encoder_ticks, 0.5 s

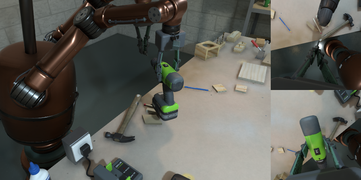R joints 146 3 117 76 58 105 29, 671 -250 266, -1 4 -100, -97 -26 0, 56. L joints 139 37 -83 74 128 -101 -3, 604 -32 281, 0 -1 -100, -96 -29 0, 11. Torso joints 222. Camera 484 -984 722, 6 81 -58, 100 -10 -2
3713,2079,3381,2914,2707,3243,2377,56,3629,2474,1108,2886,3509,895,2008,11,222

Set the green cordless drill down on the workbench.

3718,2076,3379,2914,2706,3250,2380,47,3628,2443,1117,2853,3498,885,1984,0,223
